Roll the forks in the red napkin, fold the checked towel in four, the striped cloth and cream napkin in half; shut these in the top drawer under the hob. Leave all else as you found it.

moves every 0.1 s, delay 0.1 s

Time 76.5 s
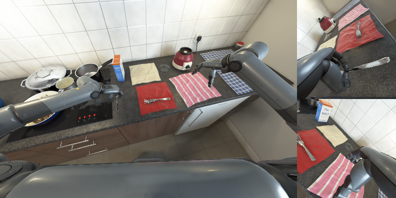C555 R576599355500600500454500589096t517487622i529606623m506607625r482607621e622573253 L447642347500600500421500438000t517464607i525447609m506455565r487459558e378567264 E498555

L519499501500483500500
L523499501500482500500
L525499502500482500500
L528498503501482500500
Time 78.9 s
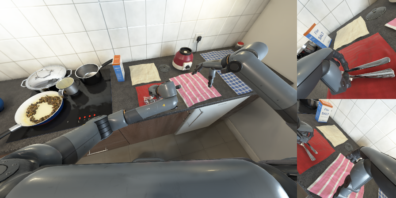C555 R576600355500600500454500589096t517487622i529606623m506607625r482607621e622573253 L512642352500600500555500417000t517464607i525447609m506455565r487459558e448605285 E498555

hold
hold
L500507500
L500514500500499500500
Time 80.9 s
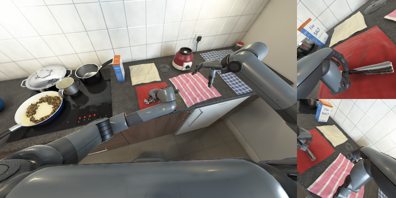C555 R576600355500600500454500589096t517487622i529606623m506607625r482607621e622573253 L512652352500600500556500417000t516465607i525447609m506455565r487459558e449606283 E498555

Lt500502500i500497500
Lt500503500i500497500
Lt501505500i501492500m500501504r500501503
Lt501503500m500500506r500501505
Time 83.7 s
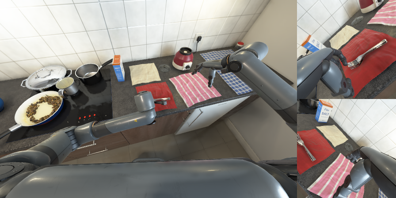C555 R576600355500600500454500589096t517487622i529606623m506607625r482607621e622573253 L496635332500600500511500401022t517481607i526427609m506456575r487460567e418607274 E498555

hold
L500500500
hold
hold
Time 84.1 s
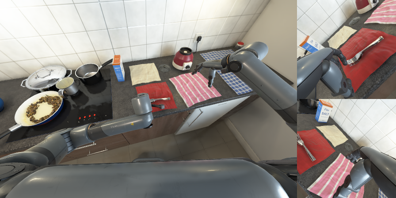C555 R576600355500600500454500589096t517487622i529606623m506607625r482607621e622573253 L495636330500600500508500400024t517481607i526426609m506456575r487460567e414607272 E498555

hold
Lt500501502i500499502
Lt500505508i500492510m500499512r500501505
Lt500515514i501481515m500485534r500497526
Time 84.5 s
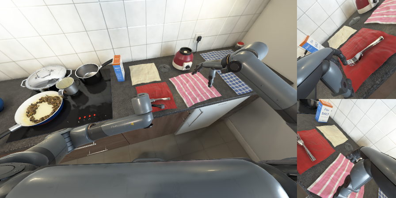C555 R576600355500600500454500589096t517487622i529606623m506607625r482607621e622573253 L495636330500600500508500400025t517482608i527425611m506456575r487460567e414607272 E498555

Lt500526513i502475512m500463546r498471550
Lt500524506i502481504m500443535r496443548
Lm500458517r495443527
Lt500507498i500496498m500475501r496460504
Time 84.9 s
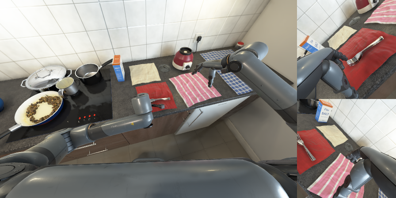C555 R576600355500600500454500589096t517487622i529606623m506607625r482607621e622573253 L495636330500600500508500400086t517508623i529398625m506412625r485422622e414607272 E498555

Lm500487498
Lt500502500m500492499r499491498
hold
Lr500498500
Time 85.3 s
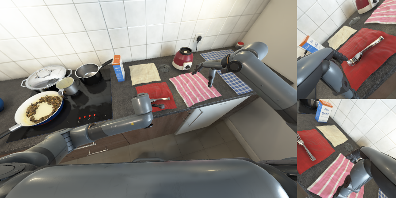C555 R576600355500600500454500589096t517487622i529606623m506607625r482607621e622573253 L495636330500600500508500400096t516513622i529399625m506394624r482394621e414607272 E498555

R498502499t500502500i500499500m500499500r500498500 Lt500497501i500498499m500502500r500502500
R493508497t500510503i500494502m500497501 L500502500
R489513495500501500500t500503501i500497501m500496500r500496500 L500503500t500496501i500499500m500504500r500505500
R488514495t500502501i500497501m500496500r500497500 L500503500t500497501m500501500
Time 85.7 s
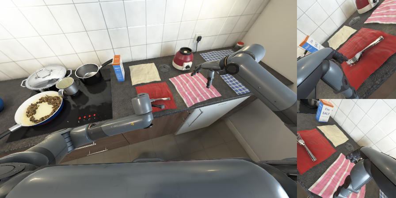C555 R574602354500600500454500589095t517492623i529603625m506605625r482605621e622574253 L495636330500600500508500400096t517511623i528400626m506395625r482396621e414607272 E498555

R488514495501501500500t500501500i500497500r500496500 L500502500t500488503i500502501m500502501r500505500
R488514495501501500500i500498501m500501500r500496500 L500502500t500497501i500500499m500502500r500502500
R488514494t500512502i500495501m500497500r500495500 L501502500501500500500t500496500i500503500m500505500r500505500
R488513495500501501500t500503500i500497500m500496500 L501502500i500500499
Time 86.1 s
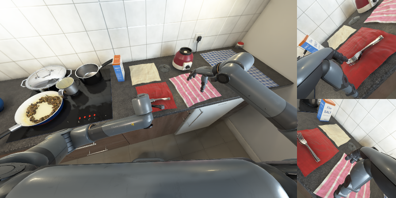C555 R569608352500600501456499590091t517494624i528600625m506603625r483600621e621577252 L495637330500600500508500400087t517504625i528403626m506398625r483400621e414607271 E498555

R488514495t500503499r500495500 L500502500i500499498m500505500r500505500
R488514495501501500500i500499499m500495500 L500503500t500498499m500505500
R488514495t500502499i500498499m500495500r500495500 L500503500t500497500i500503498m500505500r500505500
R488514495500501500500t500503500i500497500m500495500 Lt500496500i500502499m500505500
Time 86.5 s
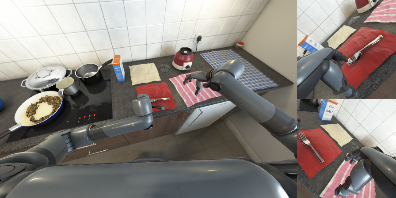C555 R564615350499600502457498590081t517499623i528596625m506597625r483594621e620580250 L495639330500600501508501400081t517501624i528404625m506404625r483405621e414607271 E498555

R489514495500501500500t500505500i500496500m500495500r500495500 L500502500t500495500i500505500m500505500r500505500
R488514495500501500500i500495500m500495500 L501503500501500500500i499505500m500505500
R488514494500501500500t500506500m500495500r500495500 Lt500496500i499505500m500505500r500505500
R488513495501501500500i500496500m500495500 L500502499t500496500i500505500m500505500
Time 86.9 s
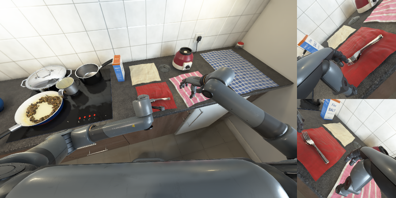C555 R559621347499600501458499591070t517504623i528590625m506591625r484589621e618584250 L496640330500600502508502400069t517496624i528410625m506410625r484411621e414608271 E498555

R488514495501501500500t500505500i500495500m500495500r500495500 L500503500t500492500i500504500m500502500r500505500
R488514495m500495500 L500503500t500499500i500502500m500501500r500502500
R488514495500501501500t500505500i500495500m500495500r500495500 L501502500t500496500i500505500m500505500r500505500
R488514495i500495500m500495500 L501502500t500496500i500505500
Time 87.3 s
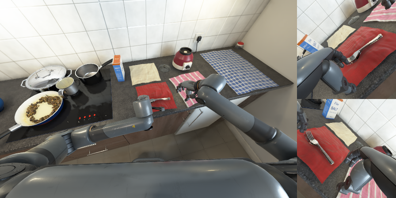C555 R554627345499600502459498591059t517509623i527585625m506585625r484584621e616588249 L496641330500600502508502400061t517491624i527414625m506414625r484415621e414608270 E498555

R488514494500501500500t500505500i500495500m500495500r500495500 L500502500501500500500t500496500i500505500m500505500r500505500
R489514495t500504500i500495500m500496500 L500502500t500496500i500505500m500505500r500504500
R489514495501501500500t500504500i500495500m500495500r500495500 L500502500t500496500i500505500m500505500r500505500
R488514495t500504500i500495500m500496500 L500503500i500505500m500505500
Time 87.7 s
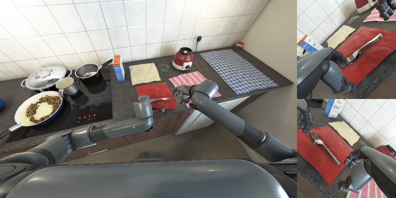C555 R548633343499600502461497592048t517514623i526579625m506579625r485579621e613593248 L496642330500600503508503400050t517487624i526421625m506420625r485421621e414608270 E498555

R488514495500501500500t499504500i500495500m500495500r500495500 L500503500t500496500i500505500m500505500r500505500
R488513495500501500500t499504500i500496500m500496500 L500502500t500496500i500504500m500504500
R488514494t500504500i500495500m500495500r500495500 L501502500501500500500t500496500i500505500m500505500r500505500
R488514495501501500500t500504500r500496500 L501502499t500496500m500504500r500504500
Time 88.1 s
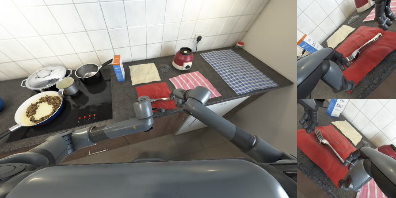C555 R543639341499600503462497593038t517519623i526573625m506573625r485574621e610598247 L496643330500600503508503400039t517482624i526427625m506426625r485426621e415608270 E498555

R491511496t500504500 L500502499t500496500i500503500
R495505497t501507499i500496499m500497499
R499501499t500501500i500499500m500499500 Lt500488498i499507499m500504499
Lt500498500i500501500m500501500
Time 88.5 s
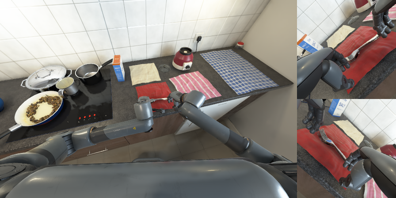C555 R540643340499600504463496593028t517525623i526569624m506569624r485570621e607601246 L496643330500600504508504400031t517478624i526430625m506430625r485430621e415608269 E498555

Rm500501500 Li500499500
R500502501t500499500 L500502501m500498500
R498507503 L500507503
R498511504 L499511504i500499500
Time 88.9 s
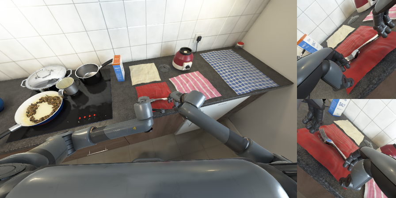C555 R540644340499600504463496593030t517523623i526570625m506570624r485570621e607601246 L496644330500600504508504400029t517476624i526431624m506430624r485430621e415608269 E498555

R498511504 L499511504
R499510502 L499510503
R499509501 L500509501
R500508500 L500508500e499499501
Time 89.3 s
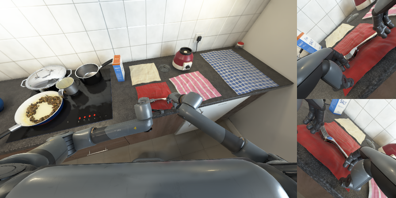C555 R540649341499600503463496593030t517523623i526570625m506570624r485570621e605603246 L496649332500600504508504400030t517476624i526430625m506430624r485430621e415609269 E498555

R500507500 L500507500
R500505500 L500505500
R500504499t500501500
hold
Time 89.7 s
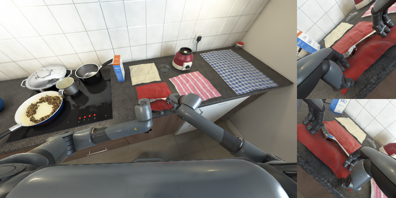C555 R540651342499600504463496593031t517523623i526570625m506570624r485570621e604603247 L496651332500600504508504400030t517476624i526430625m506430624r485430621e415609269 E498555

hold
hold
R500503500i500499500r500499500 L500501501t500499500i500501500m500501500r500501500
R500502501t501507499i500496499m500498500r500498500 Lt500498500i500502500m500502500r500502500
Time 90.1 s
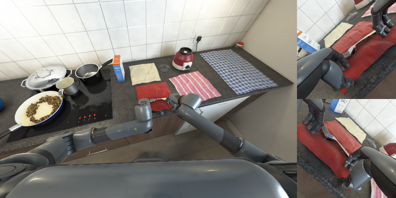C555 R539651342499600503463496593030t516523623i526570625m506570624r485570621e604603247 L496651332500600504508504400030t517476624i526430625m506430624r485430621e415609269 E498555

Rt502516497i499490498m500496499r500498500 L500501501t500495499m500501500r500505500
R500501501t503527492i499485496m500492498 Lt501488497i500505499m500502499r500505500
Rt502524492i499486496m500492498r501494500 Lt501482495i499509498m500504499
Rt499488503i501508502m500502501r500499500 Lr500502500
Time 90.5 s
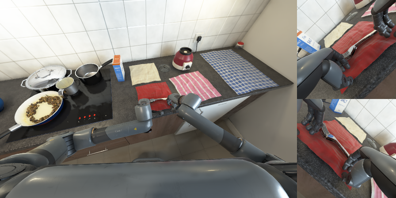C555 R539651342499600503463497593002t519543619i524557622m506564623r486568621e604603246 L496652332500600504508504400019t518468622i525434624m506432624r486435621e415609269 E498555

Rt498482506i501510503m500503502r500499500 Lt501490497i500506498m500504499r500502500
L500500501t499511503i500496501m500498501r500499500
R500500501t499494502i500501501m500499501r500499500 Lt499508503i500497501m500499501r500503500
R500501501t500497501m500499500 Lt499513504i500495502m500500501r500499500
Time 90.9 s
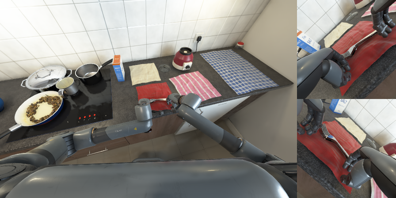C555 R539651342499600504463496593020t517530623i525566625m506566625r486566621e604603247 L496652332500600504508504400013t517465622i525437623m506434624r486436621e415609269 E498555

Ri500499500 Lt500503501m500500501
R500502500t500500501i500499500m500499500r500498500 Lt500495499i500502500m500502500r500502500
Rt500504499i500497499m500498499r501494500 L500500501t500501500i500499500m500499500r500501500
R500502500t501510498i500494499m500497499 Lt500495499i500503499m500502499r500504500
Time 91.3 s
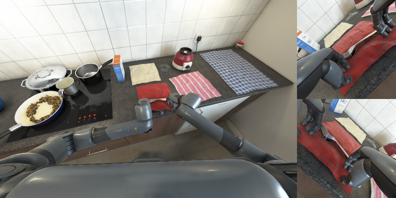C555 R539651342499600504463496593019t517529624i525565625m506565625r486564621e604604247 L496652332500600504508504400013t517466622i525437624m506435624r486437621e415609269 E498555

R500502501t502517495i499490497m500495498r500495500 Lt500503501i500500501m500502500r500500501
Rt502519493i499489496m500494498 L500500501t500497500i500502500m500502500r500502500
Rt501513496i499493498r500498500 Lt501485495i499508497m500505498r500499500
Rt499488504i501506503m500502502r500504500 Lt500503501i500501500m500501500
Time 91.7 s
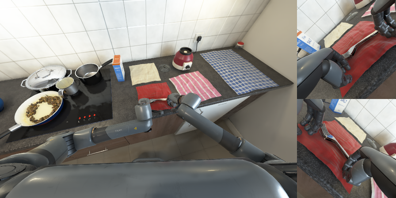C555 R539651342499600503463497593000t518545619i524556622m506559622r486559621e604604247 L496652333500600504508504400011t517465622i525438624m506437624r486439621e415609269 E498555

Rt499489504i500506502r500500499 Lt500503501i500499501r500501500
Rt499489503i500504501m500502502r500502500 Lt500498500i500502500m500501500r500501500
R500501501 L499500501t500503501i500498501m500499501
R500501501t499495501 Lt500494499i500503499m500502500
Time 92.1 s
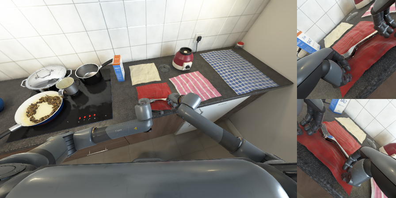C555 R539651342499600504463496593009t517536623i525561624m506561625r486560621e604604247 L496652333500600504508504400004t517461622i525441624m506439624r486439621e415609269 E498555

Rt500500501r500497500 Lt499505502i500499501m500501501r500501500
R500501500t501508498i500496499m500497499r500495500 Lt500499500i500501500m500501500
Rt502517494i499491497m500495498 Lt501492498i500505499m500503499r500502500
Rt503526489i499485495m500492497r500497500 L500500501t500501500i500499500m500501500r500502500
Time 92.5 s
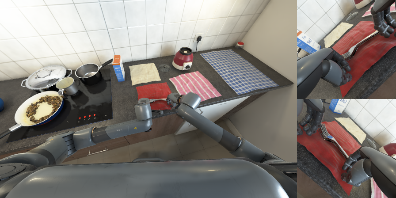C555 R539651343499600503463496593004t518539622i525559624m506559624r487557621e604604247 L496652333500600504508504400005t517462623i525441624m506439624r486440621e415609269 E498555

Rt502518492i499490496 Lt501494498i500504499m500503499
R499500501t499490504i500504502m500503502r500501500 Lt499506502i500499501m500501501
Rt500496502i500499500m500501501r500498500 Lt500499500i500501500m500501500r500502500
Rt500491503i500502501m500501501r500501500 Lt501490497i500505498m500503499
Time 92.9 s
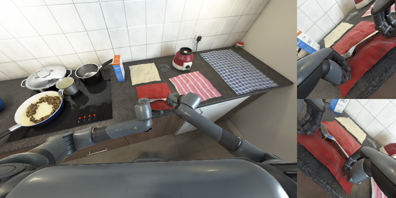C555 R539651343499600504463496593000t517542622i524557624m506556624r487556621e604604247 L496652333500600504508504400001t517461623i524443624m506442624r486442621e415608269 E498555

Rt500499501i500501500r500498500 Lt500500501i500503500m500504500r500504500
Rt501510496i500494498m500497499r500498500 L500500501t499501502r500505500
R500500501t503523489i499487494m500493497 Lt499501502i500502501m500503501r500505500
Rt504528485i499483493m500492496 Li500504500m500504500
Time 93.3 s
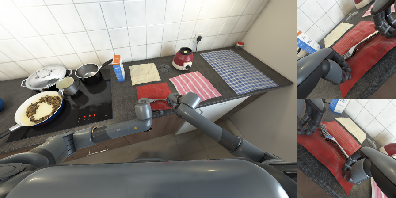C555 R539651343499600503463496593000t517545621i524556623m506555623r487554621e604604247 L496652333500600504508504400000t517459623i524445624m506445624r487446621e415608269 E498555

Lt501495498i500502499m500502499
Rt500491504i500503502m500501502r500498500 Lt502484494i499509497m500505498
Rt501494504i500499501m500498501r500497500 Lt503479491i499511495m500506497
Ri500497501m500497501r500495500 L500500500t502489496i499507498m500503499
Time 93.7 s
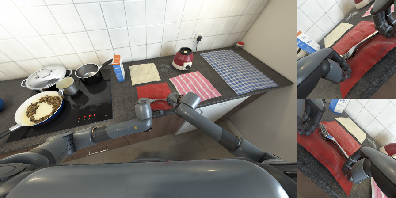C555 R539651343499600504463496593000t517546621i524556624m506554624r487552621e604604248 L496652333500600504508504400000t516456623i524447624m506448624r487449621e415608269 E498555

Rt500501501i500495500m500495500 Lt501498500i500502500m500501500
Rt500503501i499494500m500495500 Lt501499500i500501500
Ri499493499m500495500 Lm500501500
Rt501509497i499492497m500496498 Lt500498499
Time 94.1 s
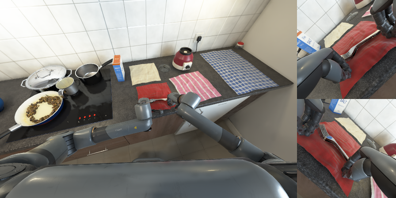C555 R539651343499600504463496593000t517543624i524554626m506550625r487548621e604604248 L496652333500600504508504400000t516457623i524446625m506448625r487449621e415608269 E498555

Rt503524490i499483494m500491496
Rt506537481i498477489m500488493
Rt506539480i498477489 Lt501497499i500502499
Rm500488493
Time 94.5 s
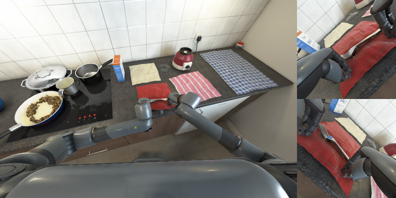C555 R539651343499600504463496593000t516545624i524551625m506549625r487548621e604604248 L496652333500600504508504400000t516457623i524446625m506448625r487449621e415608269 E498555

Rt507536480 Li500502499
hold
hold
hold
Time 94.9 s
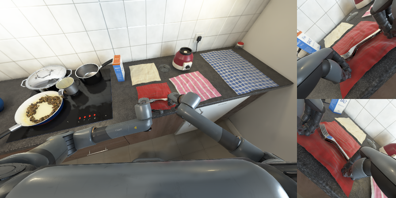C555 R539651343499600504463496593000t516546624i524551625m506549625r487548621e604604248 L496652333500600504508504400000t517457623i524446625m506448625r487449621e415608269 E498555

hold
hold
R500500500
hold
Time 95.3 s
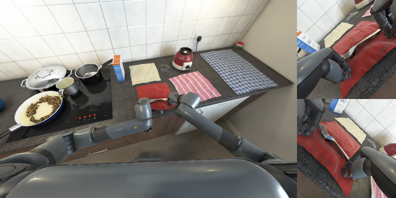C555 R539651343499600504463496593000t516546624i524551625m506549625r487548621e604604248 L496652333500600504508504400000t517457623i524446625m506448625r487449621e415608269 E498555

hold
hold
hold
hold
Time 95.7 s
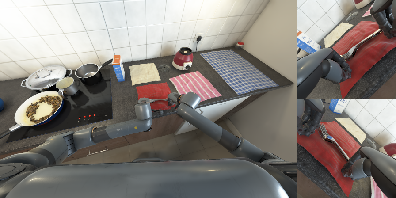C555 R539651343499600504463496593000t516546624i524551625m506549625r487548621e604604248 L496652333500600504508504400000t517457623i524446625m506448625r487449621e415608269 E498555

hold
hold
hold
hold
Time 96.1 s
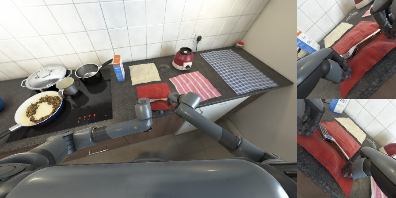C555 R539651343499600504463496593000t516546624i524551625m506549625r487548621e604604248 L496652333500600504508504400000t517457623i524446625m506448625r487449621e415608269 E498555

hold
hold
hold
hold
